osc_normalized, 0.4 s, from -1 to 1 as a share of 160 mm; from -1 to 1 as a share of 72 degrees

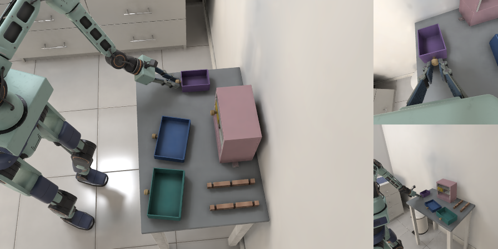R 464 422 812, 69 27 -67, 36 -93 0, 19. Base. Camera 759 -351 2073, -13 42 -90, 96 28 -1

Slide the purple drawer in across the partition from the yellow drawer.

[0.014, -0.382, 0.245, 0.000, 0.000, 0.000, 0.84, 0.000, 0.000, 0.000]
